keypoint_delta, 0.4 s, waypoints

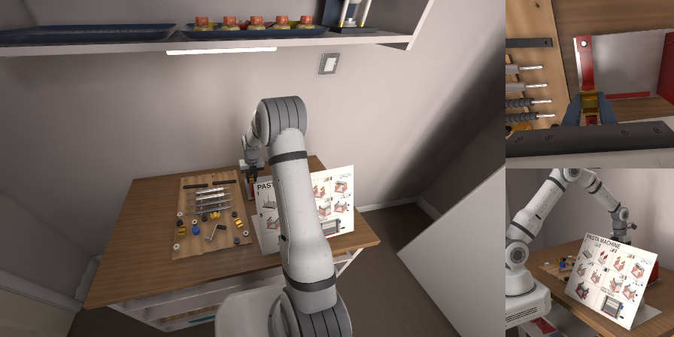R -5 645 636, 0 100 0, 98 0 20, 25. Base. Camera 1608, 0 67 74, 100 0 0

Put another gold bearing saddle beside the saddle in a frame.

R500498499485499498514499504 B500500500
